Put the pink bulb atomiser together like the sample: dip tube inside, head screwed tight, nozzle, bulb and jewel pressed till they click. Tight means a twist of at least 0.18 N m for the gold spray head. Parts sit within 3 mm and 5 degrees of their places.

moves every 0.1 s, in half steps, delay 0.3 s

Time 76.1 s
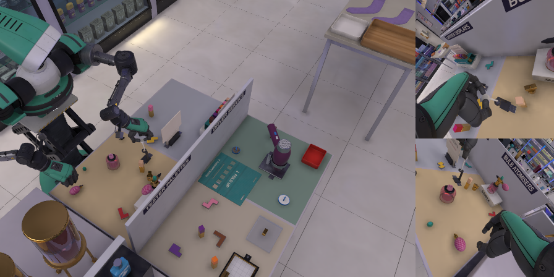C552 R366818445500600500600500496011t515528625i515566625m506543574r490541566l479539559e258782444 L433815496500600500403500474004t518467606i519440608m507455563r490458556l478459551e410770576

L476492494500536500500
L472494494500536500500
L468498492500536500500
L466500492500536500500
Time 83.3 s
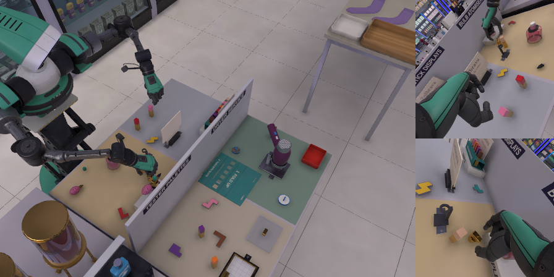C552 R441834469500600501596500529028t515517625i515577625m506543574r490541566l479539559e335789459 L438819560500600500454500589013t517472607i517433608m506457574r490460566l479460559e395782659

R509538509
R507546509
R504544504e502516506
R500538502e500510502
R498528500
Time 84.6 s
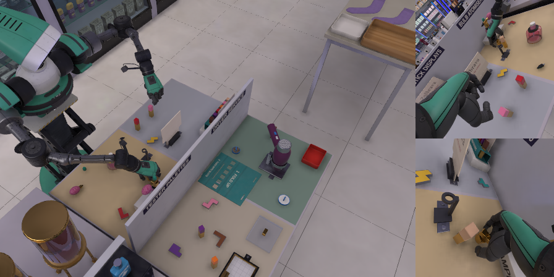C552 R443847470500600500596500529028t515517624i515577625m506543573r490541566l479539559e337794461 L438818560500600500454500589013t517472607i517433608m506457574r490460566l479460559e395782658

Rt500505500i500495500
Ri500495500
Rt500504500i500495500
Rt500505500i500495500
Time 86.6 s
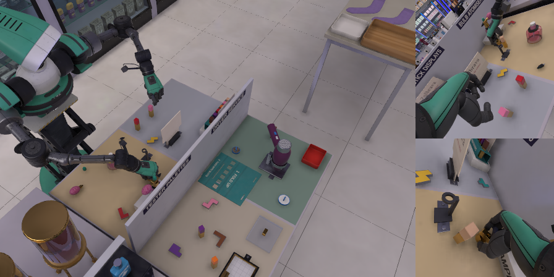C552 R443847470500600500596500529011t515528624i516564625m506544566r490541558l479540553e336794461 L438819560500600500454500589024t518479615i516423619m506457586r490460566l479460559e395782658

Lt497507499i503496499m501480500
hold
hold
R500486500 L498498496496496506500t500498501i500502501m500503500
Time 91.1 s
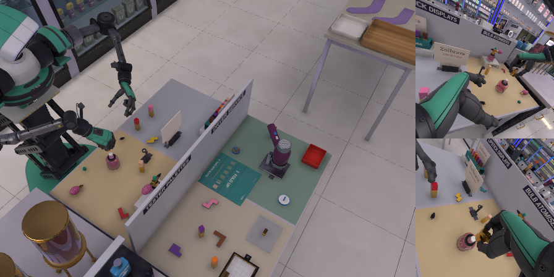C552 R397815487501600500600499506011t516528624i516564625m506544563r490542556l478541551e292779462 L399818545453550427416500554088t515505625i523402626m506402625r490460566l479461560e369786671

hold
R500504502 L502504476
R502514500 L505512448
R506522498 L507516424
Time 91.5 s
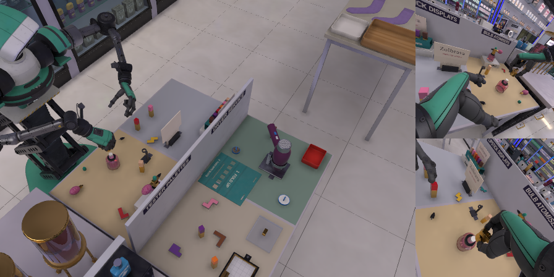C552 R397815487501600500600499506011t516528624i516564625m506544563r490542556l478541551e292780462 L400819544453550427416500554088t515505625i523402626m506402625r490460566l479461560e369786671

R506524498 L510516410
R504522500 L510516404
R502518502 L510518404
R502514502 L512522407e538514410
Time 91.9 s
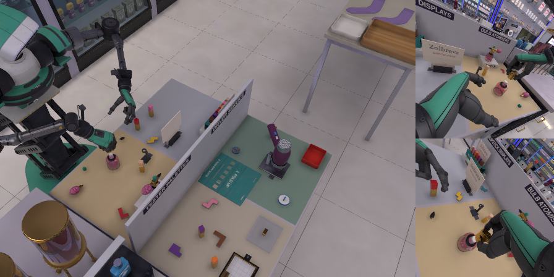C552 R398819487500600500600500506011t516528624i516564625m506544563r490542556l478541551e293781462 L401822530452550428416500555088t515505625i523402626m506402625r490460566l479461560e378790659

R502512500 L512530411
R502508498 L511538417
Rt503517496m500501500r500501499 L509542424
L508538444
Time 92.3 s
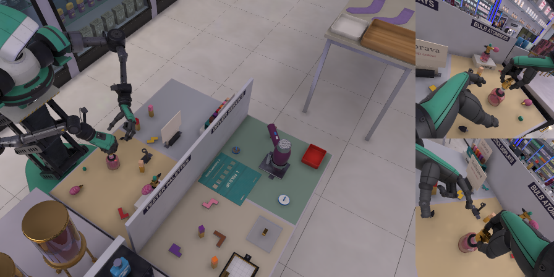C552 R399823487501600500600499506011t516528624i516564625m506544563r490542556l478541551e293783462 L403827509452550428417500555088t515505625i523402626m506402625r490460566l479461560e387794640

L506528466
L503514486
L502504498
hold
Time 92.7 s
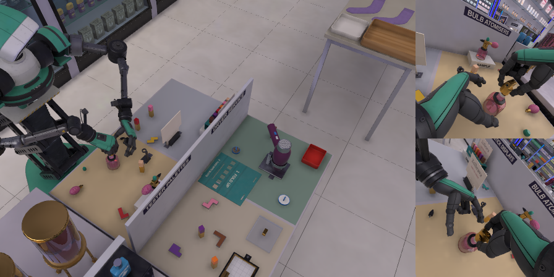C552 R399823487501600500600499506011t517528624i516564625m506545563r490543556l478541551e293783462 L404836496452550428416500555088t515505625i523402626m506402625r490460566l479461560e388799627

hold
hold
hold
R498498502
R496498504
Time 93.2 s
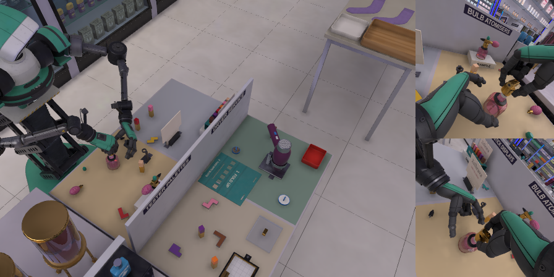C552 R399823487501600500600499506011t517528624i516564625m506545563r490543556l478541551e293783462 L405836496453550427416500555088t515505625i523402626m506402625r490460566l479461560e388800626

R496500502
R498506500
R500510500t501516495
R500510502
R500510502
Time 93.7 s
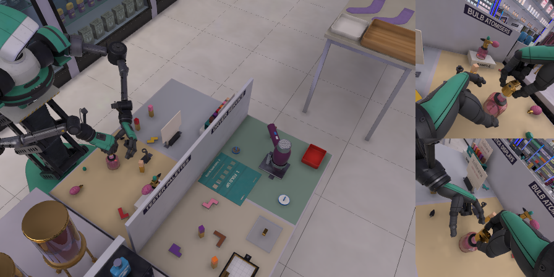C552 R399824487500600500600499506011t517528624i516564625m506545563r490543556l478541551e293783462 L405836496453550427416500555088t515505625i523402626m506402625r490460566l479461560e388800626

R500510500
R500510500
R498510500
R498512500
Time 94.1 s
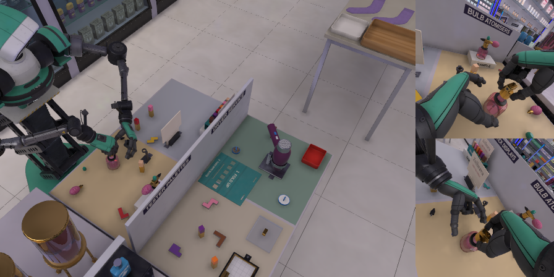C552 R399826487501600500600499506011t517528624i516564625m506545563r490543556l478541551e293785462 L405836496453550427416500555088t515505625i523402626m506402625r490460566l479461560e388800626

R500498500
hold
hold
hold
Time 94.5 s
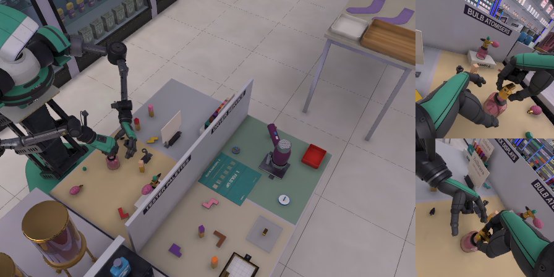C552 R399826487501600500600499506011t517529624i516564625m506545563r490543556l478541551e293785462 L405836496453550427416500555088t515505625i523402626m506402625r490460566l479461560e388800626

Rt500516496
hold
R498500500
R496500500
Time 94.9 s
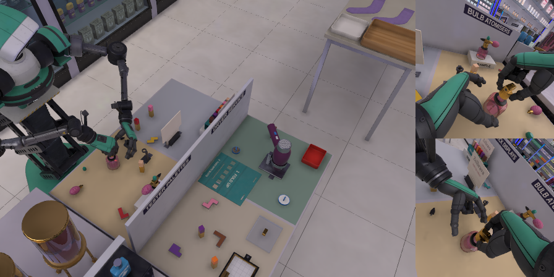C552 R399827487501600500600499506011t517529624i516564625m506545563r490543556l478541551e293785462 L405836496453550427416500555088t515505625i523402626m506402625r490460566l479461560e388800626

R496504500
R498508500
R500508500
R500506502
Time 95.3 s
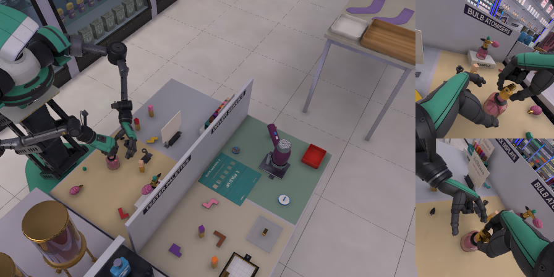C552 R398827487501600500600499506011t516529624i516564625m506545563r490543556l478541551e292785462 L405836496453550427416500555088t515505625i523402626m506402625r490460566l479461560e388800626

R500498500
R500498500
hold
hold
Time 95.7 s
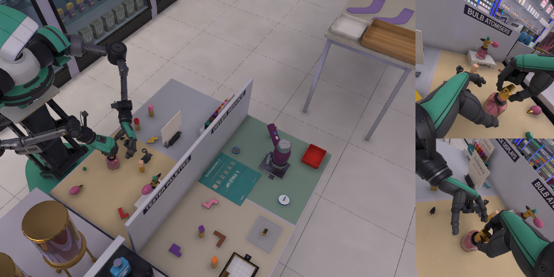C552 R398827487501600500600499506011t516529624i516564625m506545563r490543556l478541551e292785462 L404836496453550427416500555088t515505625i523402626m506402625r490460566l479461560e388800626

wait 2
Rt501509498i501491498 L481510483t500495500i500504500m500505500
Rt500501500i500499500 L464520464
Rt500499500i500501500 L465522460i500504500m500505500
R498498500t500499500i500501500 L474520468t499496500i500504500m500505500
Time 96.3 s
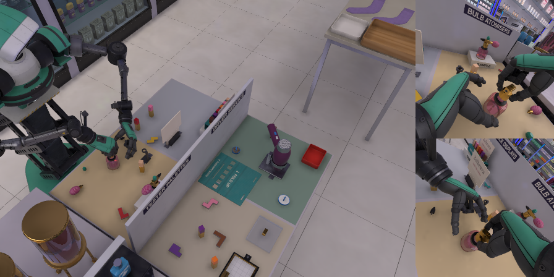C552 R398827487500600500600499506012t516528625i516564625m506545563r490543556l478541551e292785462 L403837495453550427416500555086t515503625i523403626m506402625r490460566l479461560e388801625

R500484502t500498500i500502500 L485512483t499496500i500504500m500505500
R498466500498498502500t500497500i500502500 Lt500496500i500504500m500505500
R493462490498486502500t500492500i500508500m500499504r500499502l501499502 Lt500496500i500504500m500505500
R487470481500474502500t500488500i500513500m500499506r500498506l501498505 Lt500496500i500504500m500505500
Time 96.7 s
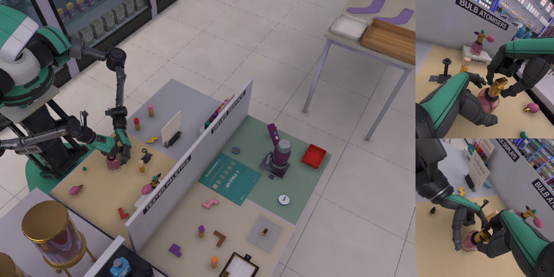C552 R398826487500600501600500506015t516526625i516567626m506545563r490543556l478541551e293785462 L397841488453550427416500555074t515498625i523409626m506410625r490460566l479461560e386807620

R489482483502480500500m500500506r500499505l500499504 Lt500496500i500504500m500505500
R494494494500492500500m500500506r500499503l500499502 L500500498t500496500i500504500m500505500
Rm500499505r500498504l500500502 Lt500496500i500504500m500505500
R500500502500500500500i499500500m500499504 Lt500496500i500504500m500501500
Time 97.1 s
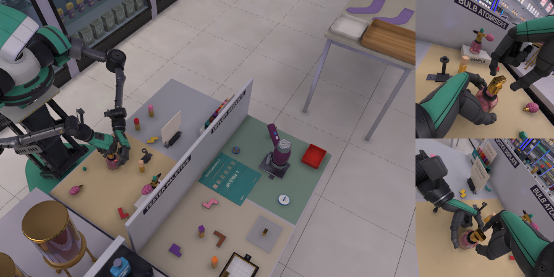C552 R396820484500600500598500519031t515516625i516579626m506544568r490541560l478540555e291783461 L397841488453550427416500555064t515493625i523413626m506416625r490460566l479461560e386807620

Lt500496500i500504500m500499500
Rm500500501r500500502l500500502 Lt500501500i500505500
Li500505500
Rr500501501 Lt500499500i501500500m500501500
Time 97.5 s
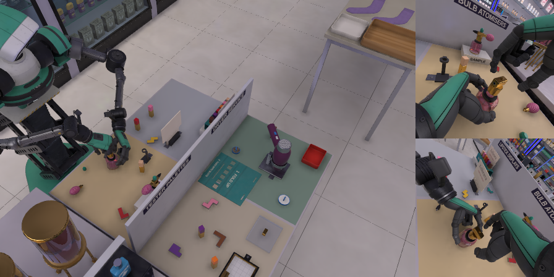C552 R396820484500600500598501520034t515513625i515580626m506544573r490539564l478540557e291784461 L397841488453550427416500555056t515489625i523418626m506418625r490460566l479461560e386807620

R500498500l501500502 Lt501482498i500507499m500508498r500500499l500500499
R500498500 Lt502466493i499515497m500516496r500500497l500500497
L500502500t504457487i498521495m499520494l501500497
L500504500t504459488r500500497
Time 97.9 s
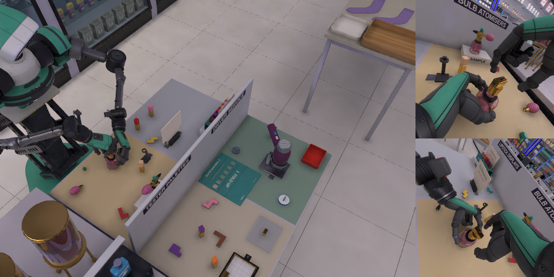C552 R396820484500600500598501520034t515513625i515580626m506544574r490540566l479539559e291784461 L397841488453550427416500555052t515487624i524421625m506419625r490460565l479461559e386807620

L500508502t504458487i497523495m499523494r500500497l501499498
L500510502l500500498
Lm500522494r500500497l500500498
L502510500t503458486r500500497l500500498
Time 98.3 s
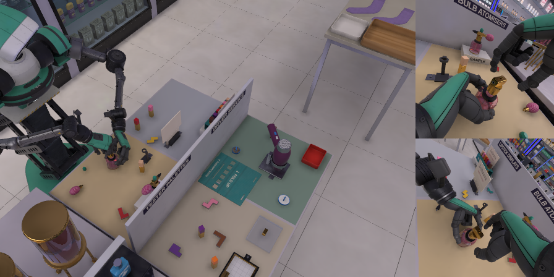C552 R396820484500600500598500520034t515513625i515580626m506544574r490540566l479539560e291783461 L397841488453550427416501555050t515486624i524422625m506420624r490460562l479460556e386808619

hold
Li498523495r499499498l500499498
R500502500
R494506498500496500500
R488512497500492500500 Lr500499499l500499499
R483510491500492500500
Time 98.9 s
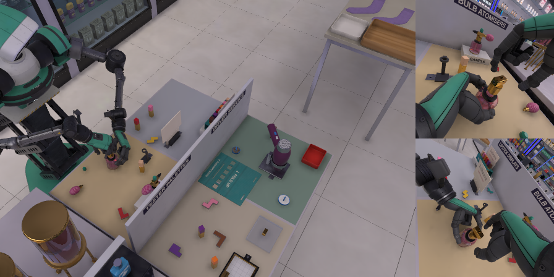C552 R396820485500600500598500520034t515513625i515580626m506544574r490540566l479539560e291784461 L397841488453549427416501555050t516486624i525422625m507420625r490459558l479459552e386808619

R479506489
R477502488 Lt502458486r500499499
R476502494
R476502500i501496500
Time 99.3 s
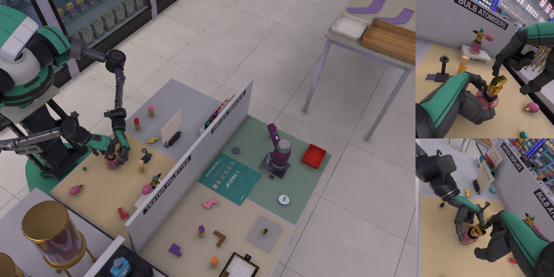C552 R392822483500600499597500524034t515513625i515581626m506544574r490540566l479539560e288785459 L397841488453549427416501555050t516486624i525422625m507420625r490459557l478458552e386808619

R477502509i501495500
R483502519i502494500
R488500525i502494500e494492498
R496502528
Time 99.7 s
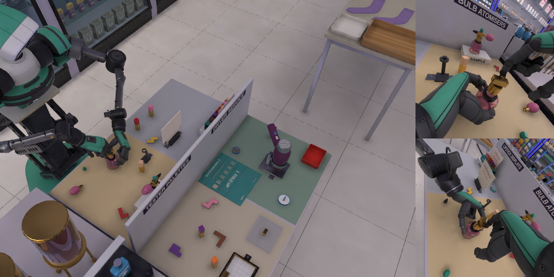C552 R387822483500600499597500524035t516513625i514584625m506544574r490540566l479539560e283785458 L397841488453549427416501555050t516486624i525422625m507421625r490458556l478458551e386808619

R506502526
R514502525i501501500
R519502519i501503500
R523502510i501504500
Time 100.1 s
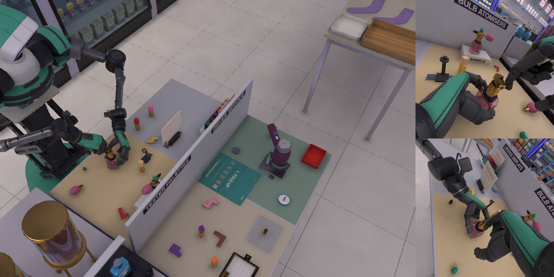C552 R386822487500600499597500524032t516513625i515576625m506544574r490540566l479539560e283784457 L397841488453549427416501555049t516486624i525422625m507421625r490458556l478458551e386808619

R526502502i500505500
R526500494i500506500
R523500487i499506500
R517500481i499505500
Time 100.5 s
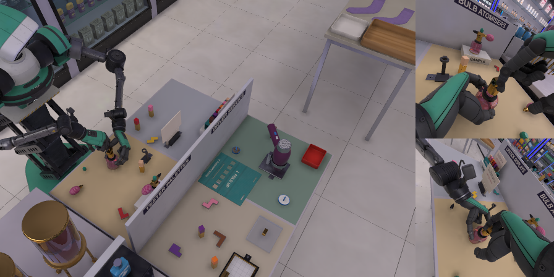C552 R390822491500600499597500524032t516514625i516576625m506544574r490540566l479539560e287785459 L397841488453549427416501555049t516486624i525422625m507420625r490458556l478458551e386808619

R512502475i498504500
R504502472
R496500474
R487500477
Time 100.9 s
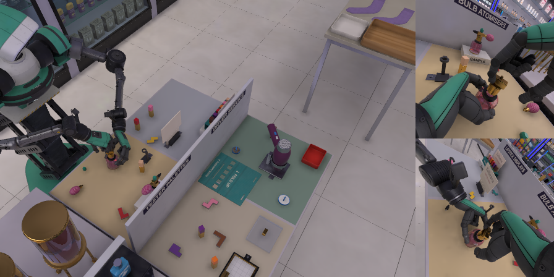C552 R394822487500600499597500524034t516514625i516582625m506544574r490540566l479539560e290785461 L397841488453549427416501555049t516486624i525422625m507420625r490458556l478458551e386807619

R481502483i499498500
R477502490i499496500
R474500498i500494500
R478500507i500493500
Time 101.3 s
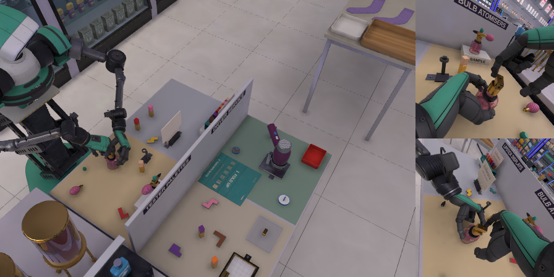C552 R392822483500600499597500524036t516514625i515586625m506544574r490540566l479539560e287785459 L397841488453549427416501555049t516486624i525422625m507420625r490458556l478458551e386808619

R479502515t499500500i501492501
R484502523i502492501e488494495
R492502528i503494500
R502502528i502497500
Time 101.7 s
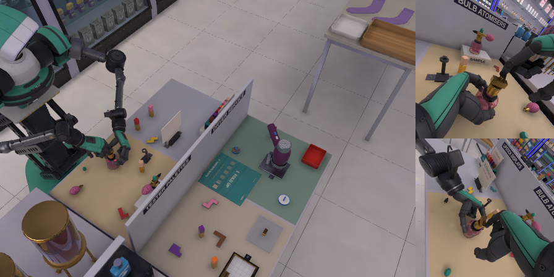C552 R387823483500600499597500524035t515513625i513583625m506544574r490540566l479539560e282786457 L397841488453549427416501555049t516486624i525422625m507420625r490458556l478458551e386808619

R510500527
R517500521i501502500
R521502515i501504500
R526502508i501505500
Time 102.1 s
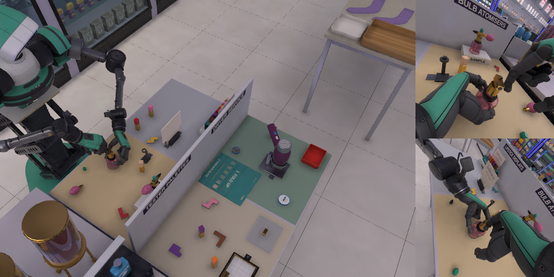C552 R386823489500600499597500524031t515513625i515575625m506544574r490540566l479539560e283785458 L397841488453550427416501555049t516486624i525422625m507420625r490458556l478458551e386808620

R526502498i500506500
R525502490i499507500
R521502483
R513500479i499506500 Lt501458487r500499499
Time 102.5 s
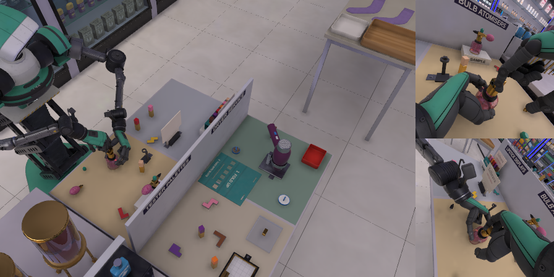C552 R391823491500600499597501524032t515513625i516576625m506544574r490540566l479539560e288785460 L397841488453549427416501555049t516486624i525422625m507420625r490458556l478458551e386808620

R506500474
R498500472i498503500
R492502473i498500500
R485502479i498498500
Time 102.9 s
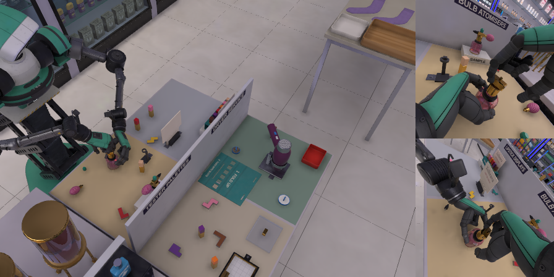C552 R394823487500600499597500525035t515513625i516582625m506544574r490540566l479539560e290785461 L397841488453549427416501555049t516486624i525422625m507420625r490457556l478458551e386808619

R479502487i499496500
R474502496i500494500
R474500502i501493500e477494490
R477500511i501492500e480492493
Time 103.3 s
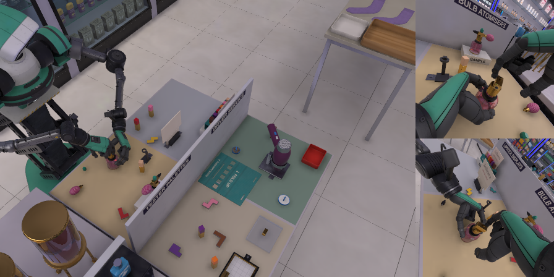C552 R391823482500600499597500524037t515513625i514586625m506544574r490540566l479539560e286786459 L397841488453549427416501555049t516486624i525422625m507420625r490457556l478458551e386808619

R483502519i502492500
R490502525i502494500
R496502528
R506502528i502499501
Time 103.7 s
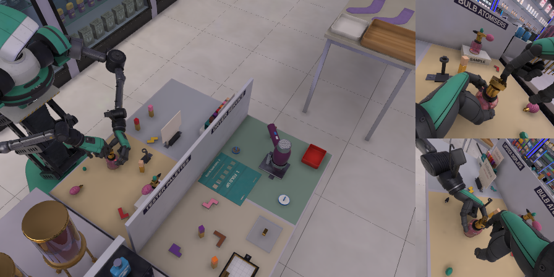C552 R386823484500600499597500524034t515513625i514580625m506544574r490540566l479539560e282785457 L397841488453549427416501555049t515486624i525422625m507420625r490457556l478458551e386807619

R514500525i501501501
R519500517i501503501
R523502510i500505500
R526502504i500506500
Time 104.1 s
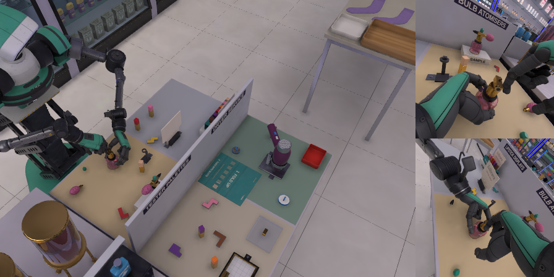C552 R387823489500600499597500524031t515513625i516575626m506544574r490540566l479539560e284785458 L397841488453549427416501555049t515486624i525422625m507420625r490457556l478458551e386807619

R526502496i500506500
R523502485i500506500
R517500479i499506500
R510500475
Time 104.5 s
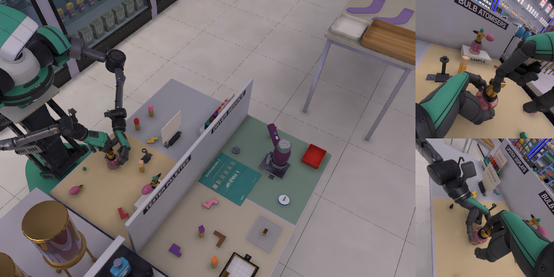C552 R391824491500600499597501524032t515513625i516577626m506544574r490540566l479539560e289785460 L397841488453549427416501555049t515486624i525422625m507420625r490457556l478458551e386807619

R502500474
R494502474i498501499
R489502477i498499499
R491502485i498497499
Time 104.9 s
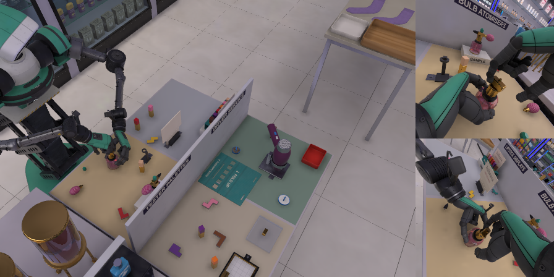C552 R394824486500600499597500525036t515513625i516584626m506544574r490540566l479539560e290786460 L397841488453549427416501555049t515486624i525422625m507420625r490457556l478458551e386807619

R498500498i499495500
R513500511i500494500
R527500522i501494500
R528500526i501497500e529492514
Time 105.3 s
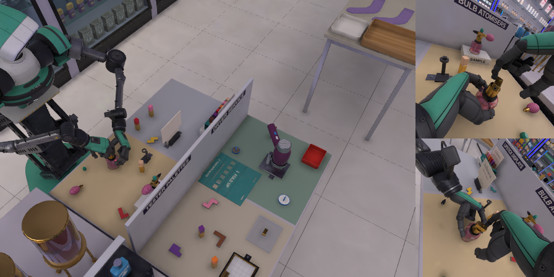C552 R393824483500600499597500524036t515513625i514585625m506544574r490540566l479539560e288786460 L397841488453549427416501555049t515486624i525422625m507420625r490457556l478458551e386807619

R521500523
R511500513i500501501
hold
hold
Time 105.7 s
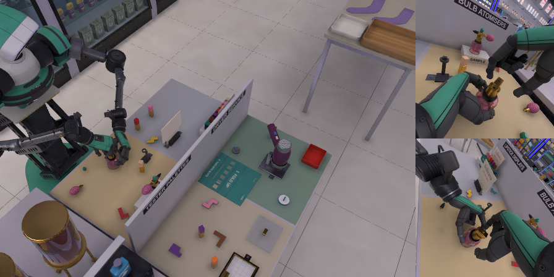C552 R398824488500600499597501524033t515513625i515579625m506544574r490540566l479539560e293785462 L397841488453549427416501555049t515486624i525422625m507420625r490457556l478458551e386808619

R500500500500508500500t500502500i500497500
R502502498500516500500t500504500i500495500
R504504498500520500500t500505500i500494500
R504506496500520500500t500505500i500494500
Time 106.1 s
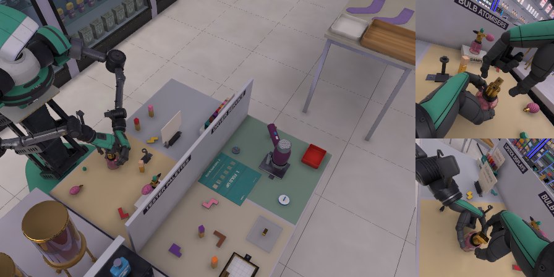C552 R398824488500600499597500523034t515513625i515580626m506544574r490540566l479539560e294785462 L397841488453549427416501555049t515486624i525422625m507420625r490457556l478458551e386807619

R502504498500516500500t500505500i500494500
R502502500500510500500t500505500i500493500 Lt503458486i496524494m500521494
Rt500505500i500493500
Rt500506500i500493500
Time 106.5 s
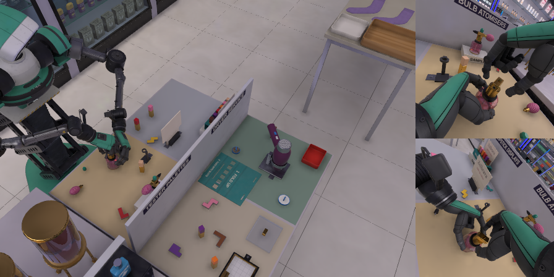C552 R399825488500600500600500508024t515519625i515573626m506544574r490540566l479539560e294785462 L397841488453549427416501555049t515486624i525422625m507420625r490457556l478458551e386808619

R500500498t500506500i500493500
Rt500506500i501493500
Rt500506500i501493500
Rt500506500i501493500
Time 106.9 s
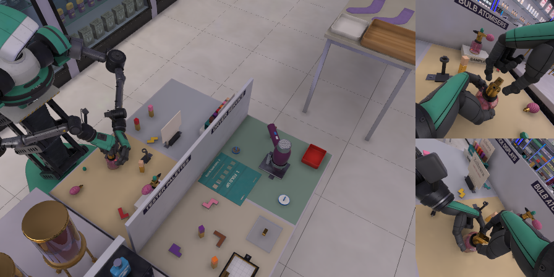C552 R399825488500600500600500506013t515526625i515564626m507544574r490540566l479539560e294785463 L397841488453550427416501555050t516486624i524422625m508420625r490457556l478458551e386807619

Rt500506499i501493499
Rt500502499i501494499
Rt502519493i504480492m500500499r500500499l500500499
Rt504536483i507465480m500500497r500500497l500500497
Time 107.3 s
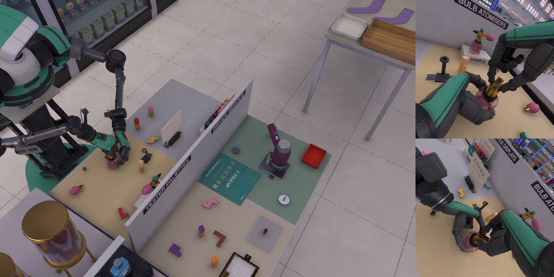C552 R399825488500600500600500507005t515531625i516559627m506544574r490540566l479539560e294784463 L397841488453550427416501555050t516486624i524422625m508420625r490457556l478458551e386807619

Rt507546473i509455468
R500502502500506500500m500500497r500500497l501500497
R500500498500530500500t509546473m500500497r500500497
R500502498500556502500t508544474i510454467m500500497l501500498
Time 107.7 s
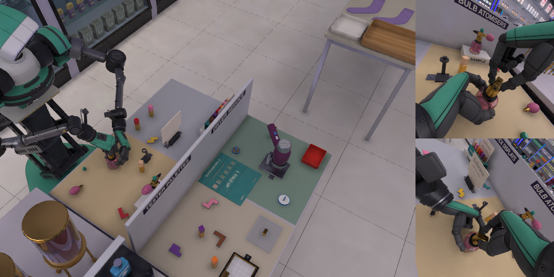C552 R399825488500600500600500507002t514533624i517557626m506544571r490540563l479540557e294785462 L397841488453550427416501555050t516486624i524422625m508420625r490457556l478458551e386807619

R500502498498568502500t508543475m500500497r500500497l500500498e519478511
R502500500498570502500
R502500500498572502500m500500497r499500497l500500498
R502500500498568500500
